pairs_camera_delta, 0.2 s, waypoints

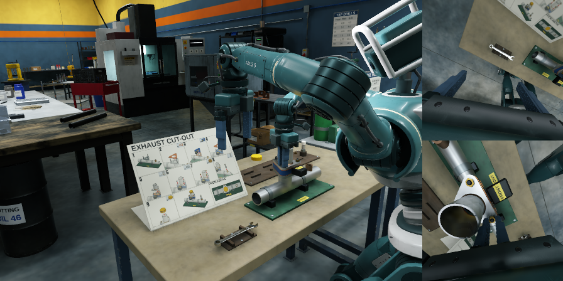R 264 83 1103, 4 96 27, 39 24 -89, 14. L 63 -5 782, 4 96 28, 60 -25 76, 110. Base. Camera 554, -4 -96 -28

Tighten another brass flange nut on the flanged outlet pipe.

R: position x=+0 y=+0 z=+0 rotation rx=+0.0 ry=+0.1 rz=+0.2 grip=-4 | L: position x=+0 y=+0 z=+0 | base forward=+0 left=+0 turn_left=+0.0
